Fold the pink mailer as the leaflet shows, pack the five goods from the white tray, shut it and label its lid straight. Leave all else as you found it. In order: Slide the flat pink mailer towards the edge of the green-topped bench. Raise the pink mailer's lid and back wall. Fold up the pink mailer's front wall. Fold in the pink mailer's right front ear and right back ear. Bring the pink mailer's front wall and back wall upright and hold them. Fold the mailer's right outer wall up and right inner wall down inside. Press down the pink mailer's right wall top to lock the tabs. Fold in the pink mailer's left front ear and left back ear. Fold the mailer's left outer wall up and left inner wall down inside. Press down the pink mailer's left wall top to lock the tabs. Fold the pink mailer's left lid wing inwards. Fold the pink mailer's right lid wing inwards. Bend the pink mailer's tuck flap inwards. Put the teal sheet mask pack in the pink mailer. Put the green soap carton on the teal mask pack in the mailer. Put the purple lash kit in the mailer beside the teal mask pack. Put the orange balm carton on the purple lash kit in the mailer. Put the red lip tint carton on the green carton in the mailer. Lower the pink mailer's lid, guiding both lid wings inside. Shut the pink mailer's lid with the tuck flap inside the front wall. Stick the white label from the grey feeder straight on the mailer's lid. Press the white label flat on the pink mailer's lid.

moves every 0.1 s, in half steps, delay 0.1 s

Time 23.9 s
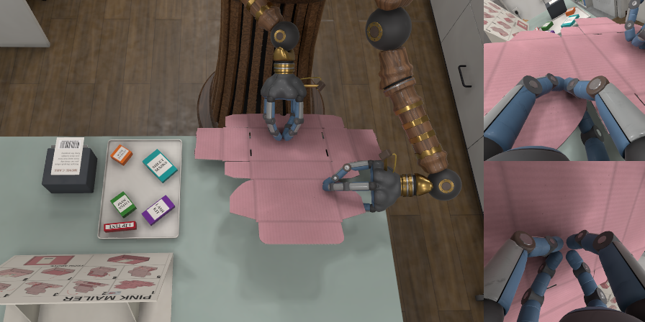C566 R542793399501562421430445455009t500486676i516500676m500514676r485500676e477721532 L570777352405529507497469595003t500509678i511500678m499487678r488498679e600714435

R499508498496500500500t500518488i471500479m500473480r527500480 L500500509461502503500
R496508497493500499500i473500480m500474481r526500481 L498502510461502503500
R497512499491500500500t500492506i507500506m500508506r492500506 L498508514462500500500
R497514499494500501500t500494504i504500503m500505503r495500503 L498510519462500500500t500475483i467501474m504534475
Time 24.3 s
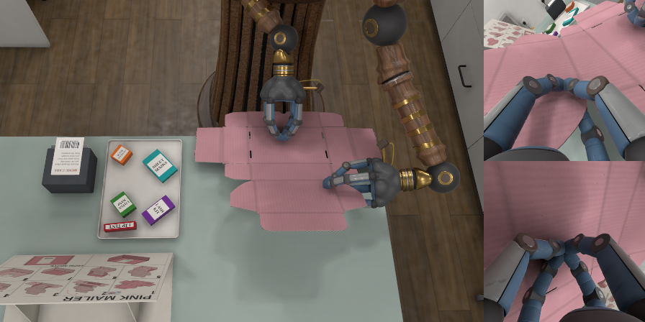C566 R542795399502558418430442458000t500491673i510500674m500509673r490500673e477721531 L571777353404529500499497600003t500509678i510499678m498487679r488498678e600717440

R498514496494500501500t500503498i489500494m500490494r509500495 L497508526462502500500
R498514496t500513491i474499481m500474482r522499485 L496500533462502500500
R496512497t500512493i476499484m499475484r520498487 L495494540462500499500
Rt500510494i479499486m499478486r517497489 L494490547462500499500r533506475
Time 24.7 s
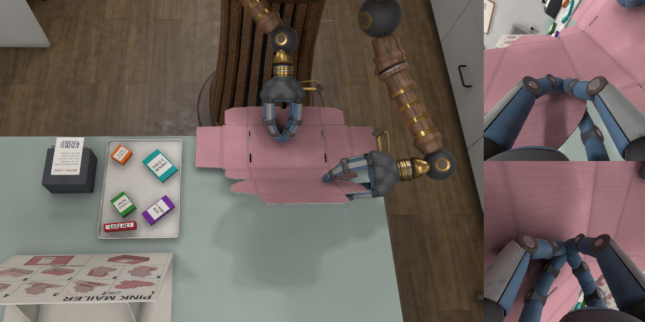C566 R542796399501555417431440460001t500491673i511501675m502512675r492503673e478721531 L571777357404528493500525597003t500509678i510499678m499487679r488498678e599722450

Rt500509495i480499487m498479487r515497490 L494490547462500500500
Rt500508495i482499488m498481488r514497491 L495490545462500500500t499476483m505535474r534506476
Rt500507496i483499489m498482489r512497492 L495492545462500500500
Rt500506496i484499490m498483490r511497493 L495494549463502498500
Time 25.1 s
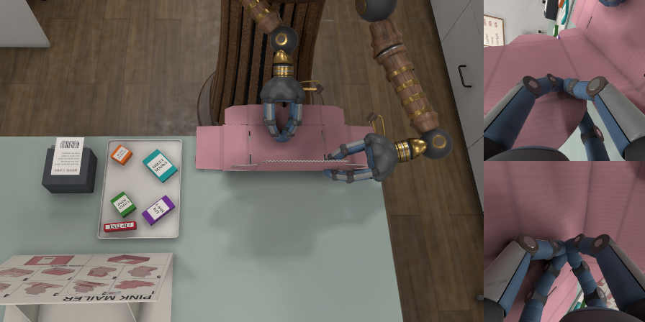C566 R542796399500555417431440460001t500492674i511501675m502512676r492503673e478721531 L571775366404525485500552585002t500509678i510499678m499487679r488498679e601727467

Rt500505497i486499491m498484491r510497494 L493496554464502491500
Ri486499492m498485491r509497495 L494500556465500488500
Rt500500501i494499497m498492496r502497499 L493506559465500488500
Rt500494503i502500501m498501500r494496503 L494512556465498488500
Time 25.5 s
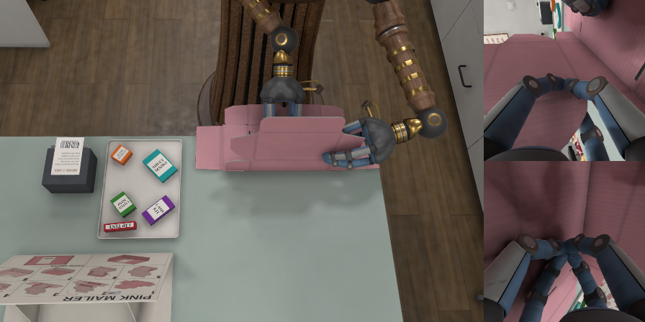C566 R542796399500555417431440460002t500491674i511501676m502513676r492503674e478721531 L570774377406527479506573568002t500509678i511500678m499488678r488498679e606729485

Rm499500500 L493518554466496485500m503533476r533506476
Rt500499500i495500497m498494497r500496500 L492522553466496485500m503532476r534506475
Rt500504498i488500493m498487493r505496496 L492526548467496487500
Rm498487493r506496496 L492528544470494488500m503531477r534507475e528486571
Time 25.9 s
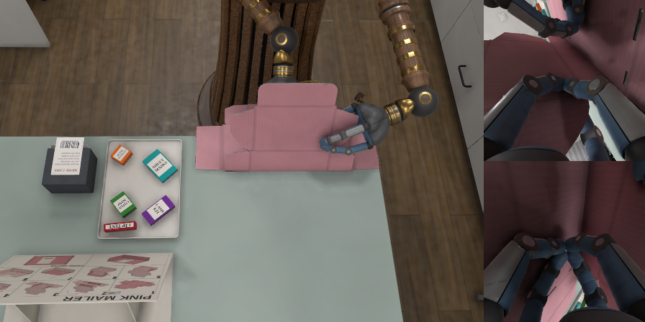C566 R542796399501555417431440460005t500490675i513501677m502514677r491504674e478721531 L570778388409529470513588546001t500509678i511501678m500489678r487497679e613728504

Rt500504498i488499494m498487493r507496497 L493532541472494489500e524484564
Ri489499494r506496497 L492526530479494493500t500487493i482499489m501516490r518504489
Ri490499494r505496497 L494514514491496495500t500501500i500499500m499500500r500501500
Rt500503499i491500495m497489494 Li501500500m500499500r499501500
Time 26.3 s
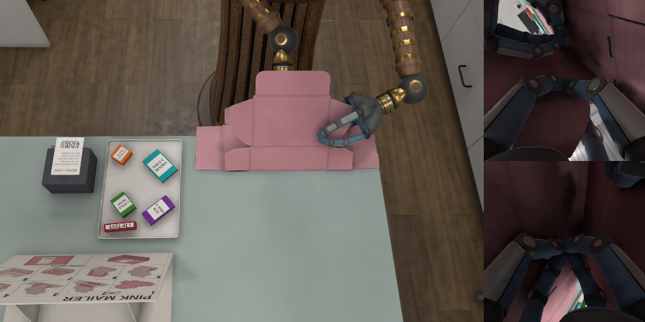C566 R542796399501555417431440460003t500490675i511500676m503513677r492504674e478721531 L570783394412528462518594528001t500510679i511502678m500489678r487496679e617725516

Rt500502499i492500495m497490494r503496498 Lt500501500i501500500m500499500r499502500
Rt500501500i493500496m497491495r502496499 L494504501502498499500t500501499i502500499m500499499r499502499
Rm497492496 Lt500502499i502500499m500498499r499502499
Ri494499497r501496500 Lt500507499i506499500m501493500r494504499
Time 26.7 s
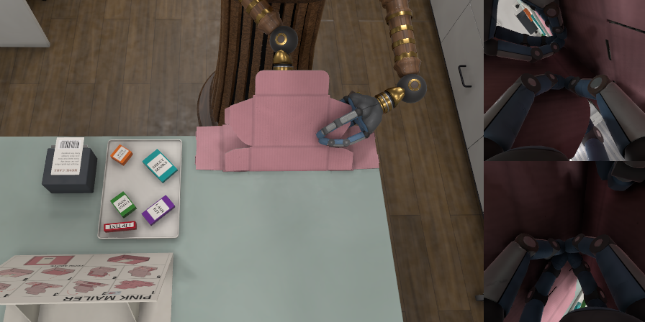C566 R542796399501555417431440460004t500490675i512501676m502514677r492504674e478721531 L570783395412529462518594528007t500512679i514502679m499486678r484494680e617725517

Rt500500501i495499497m498493496r500496500 Lm501491500r494506499
Ri496499498m498494497 Lm501492501
Rt500499501r499496501 Li502499500m500498501r496507499
Rt500498501i498499499m497496498r498496501 Li501499500m500502501r498508500
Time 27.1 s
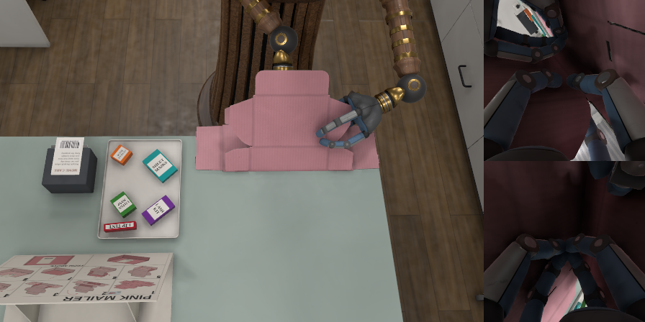C566 R542796399501555417431440460004t500491676i512501677m503514677r492504674e478721531 L570783395412528462518594529022t500519678i519501679m500477678r479496678e617725517

Rt500497501i499499499m497497499r496496502 Lr499508500
Rt500496502i500499500m498498499r495496502 Lr500508500
Rm498498500r495496503
Lr501508501
L498496492509500500500t500507501i507500500m500494500r494508501
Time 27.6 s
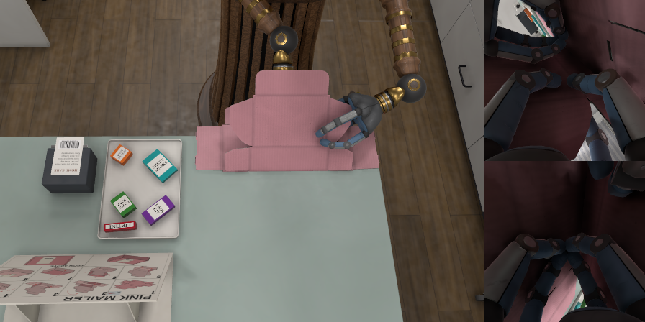C566 R542796399501555416430440460005t500490676i513501677m502515678r491504675e478721531 L570783395412528462518594528020t500519678i520500679m500480679r478498678e617725517

L499486480525500501500t500511500i510500500m500490500r489509500
Rt500496502i500499500r495496502 L500478467535500503500i511499500r487508500
Rm498499499r494496503 L501476455536502509500t500505500r490505500
L499474447536504514500i503500500r494502500
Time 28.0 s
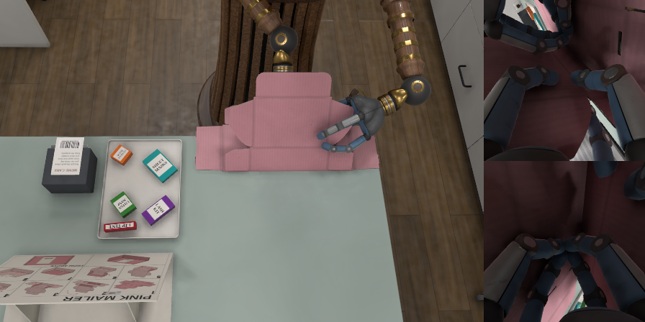C566 R542796399501555416430440460006t500490676i514501678m502515679r491504675e478721531 L570780391412532466517589542036t500528678i527500678m500473679r470504678e617726513

Ri501499500 L499478447536504516500r497502500
Rt500495503 L500482449534504515500i499500500r500501500
L500488449534502515500r502500500
Rt500496502i499499500m498498499 L504494449535500512500r503499501
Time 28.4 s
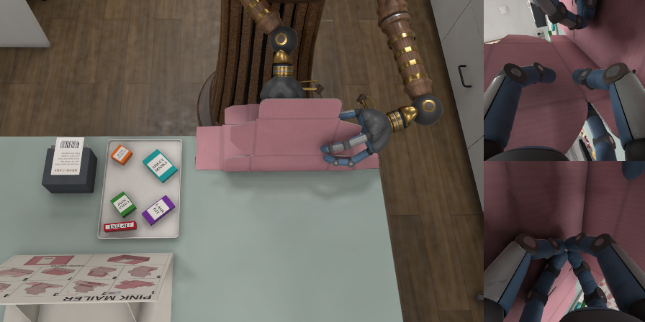C566 R542796399501555417430440460006t500490676i515501678m502516679r491504675e478721531 L570775379407528478507575566040t500530679i530500678m500470679r464506678e608729489

Rr495496502 L511498450535500512500r504498500
L524500453534500510500t500497500i497500500m500503500r504495500
L540502458529500506500r506495500
Rm498497499 L561500470523500502500t500498499i497500499m500504499r504496499
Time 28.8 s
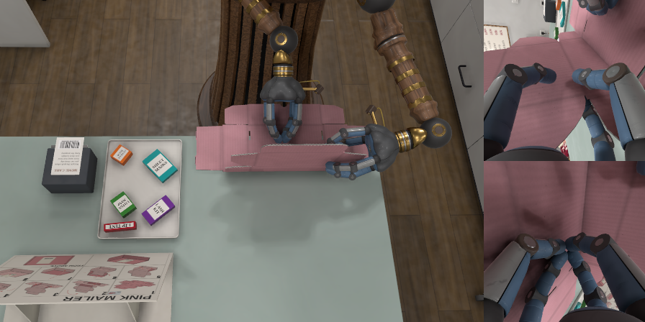C566 R542796399501555417430440460006t500490676i514500678m502516679r491504675e478721531 L574774369404524484500556583038t500529679i529500679m500471679r468503679e601727469

Rt500497502i498500499r496496502 L586496485t500493496i490500495m500511495r512498495
Rm498496498 L589494497504500498500t500500501i500500501m499500500r502499500
L569494500t500501501m500498501r500500501
Rm498497498 L551496500i505500503
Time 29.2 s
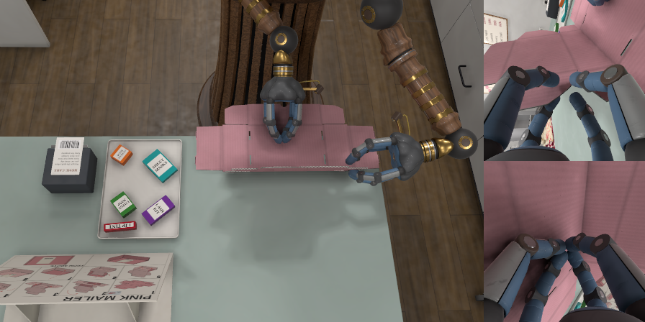C566 R542796399501555417430440460006t500490676i514501678m502515679r491504675e478721531 L590774366404524486499549587027t500524677i523500676m500478677r476500676e603724458

Ri499499500m498498499r495496503 L545496501
Rt500496502 L542496500501500497500e528496489
L524496499
Ri500499500m498498499 L508498503
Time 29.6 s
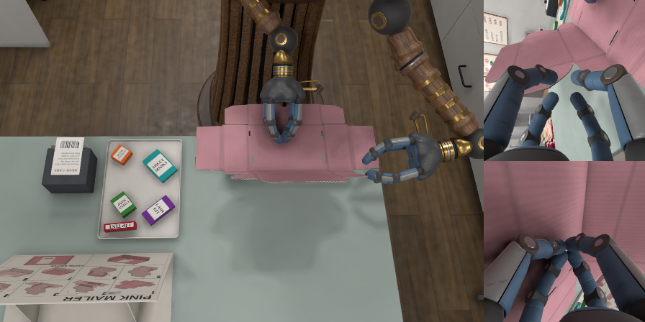C566 R542796398501555417430440460006t500490676i514501678m502516679r491504675e478721531 L600773365404524486500549587034t500527679i527500679m500473679r473500679e608723453

Rt500495503r494496503
hold
Rm498499499
hold
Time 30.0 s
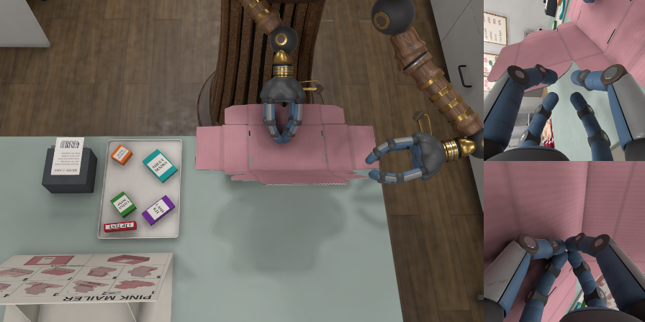C566 R542796398501555417430440460006t500490676i514501678m502516679r491504675e478721531 L601773366404525486500548587034t500527679i527500679m500473679r473500679e609723453

Ri500499500 L500500500
hold
hold
hold
L500502531493502486500t500495500i495500500m500504500r504500500
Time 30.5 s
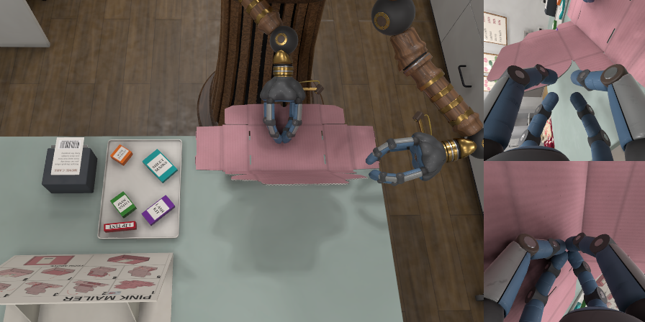C566 R542796398501555417430440460007t500490676i514501678m502516679r491504675e478721531 L602773365404525486500549587034t500527679i527500679m500473679r473500679e609723453

L501504562488504470500t500494497i489500495m500509496r509500496
Rm498498499 L503502574485506465500t500499500i498500500m500502500r502500500
L502500572484506468500t500497499i495500498m500504498r504500498
L493504568485506469500t500490495i485500492m500514492r515500492
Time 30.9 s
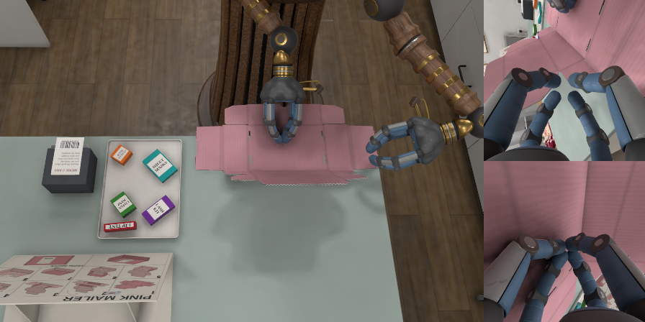C566 R542796398501555416430440460007t500490676i514500678m502516679r491504675e478721531 L603774378411544486514555583025t500523677i521500677m500478677r478500677e606727469

R496510497499500498500 L481508558488506470500t500501501i501500501m500498501r498500501
L451512537492504475500t500496498i492500496m500508497r508500497
L421516516498504481500t500506504i509500506m500491506r492500506
L402520503502504481500t500499500i498500500m500501500r502500500
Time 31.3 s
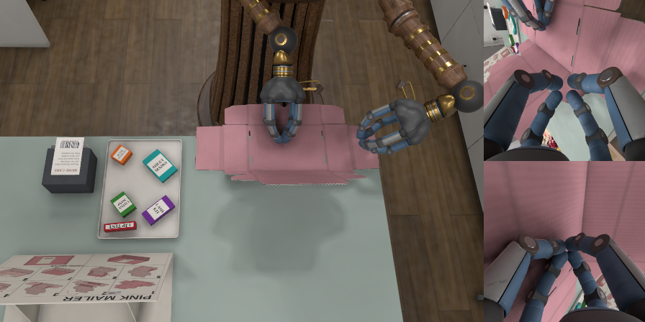C566 R542796398501555416430440460007t500490676i514500678m502516679r491504675e478721531 L596777388422561485529556578016t500519676i515500675m500484675r484500675e607729491

L394524496503504483500t500496498i495500497m500504497r505500497
L394530492501508488500t500497498i496500497m500504497r503500497
L399536489500512491500t500504501i506500501m500495501r494500501
L402542485500516496500t500510503i514500505m500488505r487500505
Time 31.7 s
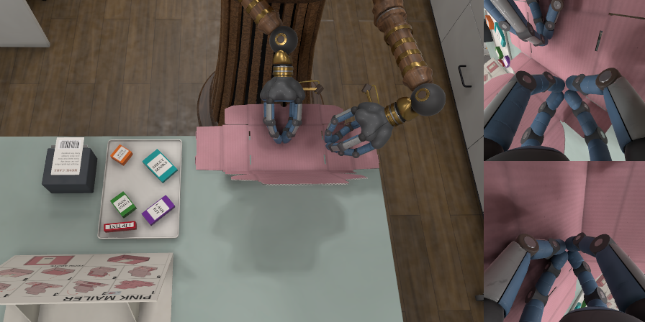C566 R542796398501555416430441460007t500490676i514500678m502516679r491504675e478721531 L573784387429570491540551576012t500517675i513500674m500486674r486500674e607729496

L409546482502518499500t500509503i513500505m500488505r488500505
L443548488500514500500
R497506499r493496503 L477542493
R496486506507492501500t500490503i505500501m498503500r489496504 L496524500
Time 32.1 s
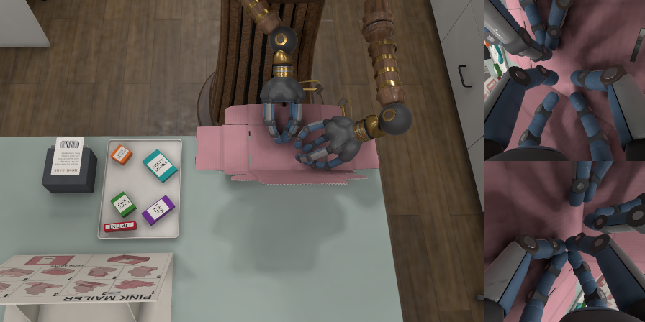C566 R542796398501555417430441460007t500490676i514500678m502516679r491504675e478721531 L558794385429570499549550572032t500525678i526500679m500473679r475500678e604729488

R497462512516484501500t500482503i514500501m498512500r481496504 Lt500504502i501500500r496501501
R499450521521478501500t500480501i519500500m499518500r479498502 Lt500507503r494502502
R499456525523476502500t500485500i517500500r484500500 Lt500508504r493503503
R498468541519472502500i510500500m500510501r490500500 Lt500510505r492504503
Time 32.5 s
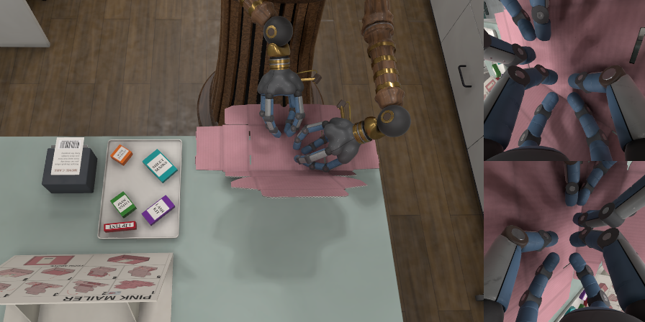C566 R542788403512567426438447442042t500468679i530500678m500530678r470500678e471720534 L558795384429570499549550571029t500522676i527500679m500473679r477498677e604729488

R497480562512468501500e431480522 Lt500511505r491504504
R494494583504466498500e417468536 Lt500512506r490504504
R491504596496464497500e409456542 L499510503t500513506r490504504
R489508601495464498500e405452537 Lt500514506r489504505
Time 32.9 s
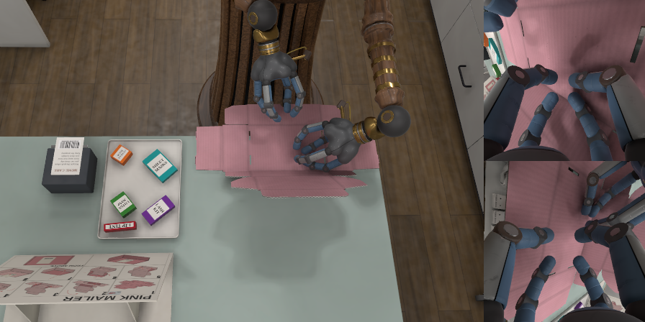C566 R542786417527570434453450427049t500465679i534500679m500534679r466500679e459716539 L558794384429570499549550571030t500522676i527500679m500473679r477499677e604729488

R489514596494466496500e409454524 Lt500514506r488504505
R491538573494474496500 Lt500515506r488504505
R496562546494484496500 Lt500516507r487504505
R501562511494492496500 Lt500516507r486504505
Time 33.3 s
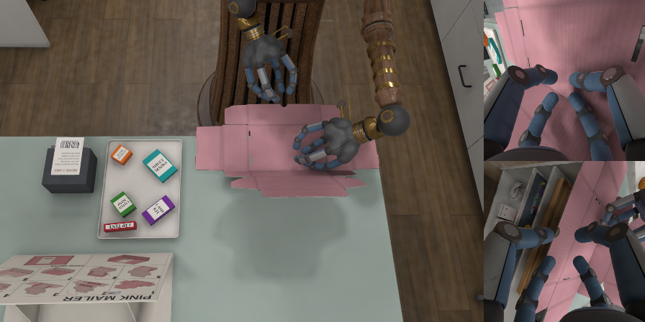C566 R540792435543566439469447421049t500465679i534500679m500534679r466500679e441706545 L557794384429571498549551571031t500523677i527500679m500473679r476500677e604729488

R500546478 Lt500517507
R500524453 Lt500517507r485504505
R500504445t500502500i498500500m500497500r502500500 L500514504502500499500t500518507
R500476460503504501500t500504500i496500500m500495500r504500500
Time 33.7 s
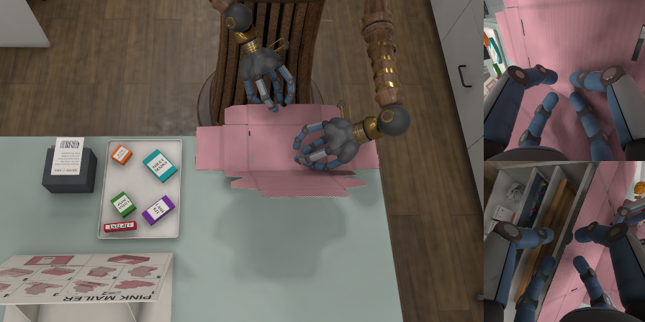C566 R540800429545564438470445422049t500465679i534500679m500534679r466500679e443709541 L557794384429571498549551571032t500524678i527500679m500473679r475500678e604729488

R499452480504510503500t500504500i496500500r504500500e500500500 Lt500519507r484503506
R502438481504520503500t500503499i496500498m500495498r505502498e532498525
R508436471505530502500t500509496i486500494m500485493r516502493e568506536 Lt500520507r484502506
R514442455506536504500t500515493i478500489m500478488r525502488e586516523 Lr484502506
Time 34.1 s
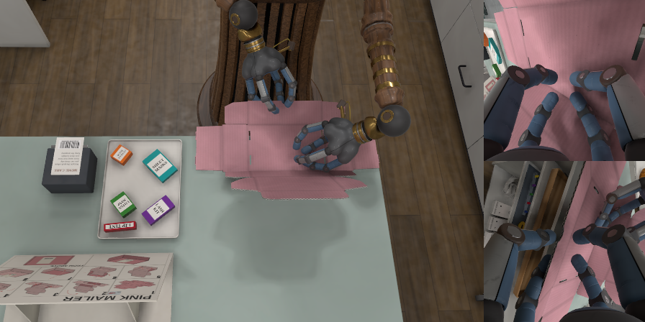C566 R540789423535567435459448425036t500471677i528500677m500526677r466496679e448711542 L557793384429571499549550571032t500524678i527500679m500473679r474501679e604729487

R517450438504534505500i481500491m500481490e587528496 Lt500521507r484502505
R517468421502526504500t500505498i492500497m500492497r519504492e572536465
R514486413501516502500t500499501i502500502m500503503r509506496
R513500422t500496503i504498503m501506504r505511499
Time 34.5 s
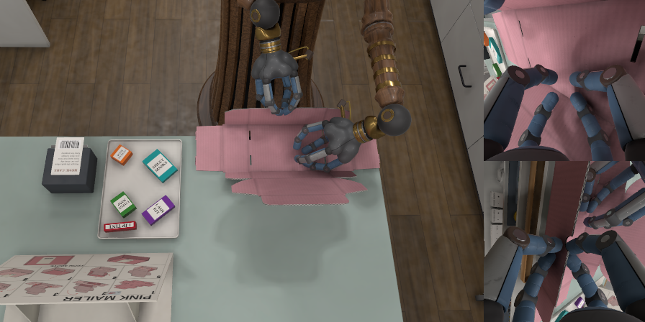C566 R542783411521570432447450432011t500482673i515503672m500512671r477488674e461716540 L558793384430571498549551571032t500525678i527500679m500473679r472500679e604729487

R511508441t500495503i503495501m500504502r502514501 Lr487504504
R507508468t500490505i513499506m500511504r492504505 Lr489506504
Rm500513505r487505507 Lr490507504
Rm500511504r485505507 Lt500517505
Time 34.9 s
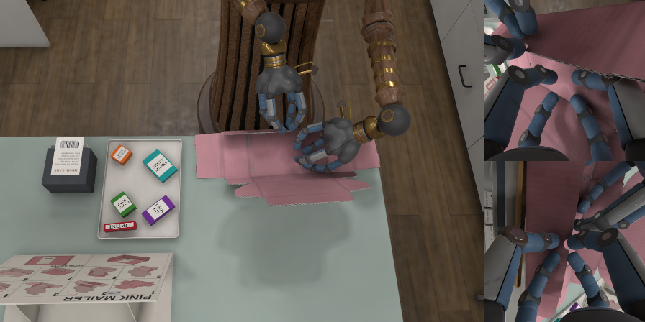C566 R544784401520570431446450433029t500474677i523499676m500523677r479496675e466720531 L558793383430571498549551571035t500528679i527500679m500473679r469497680e604729488

Rm500504501r486507506 Lr491508503
Rr488506505 Lt500516505r492509503
R496502497i501500500r490505504 Lt500515505r493509503
Rr491503503 Lr493510503
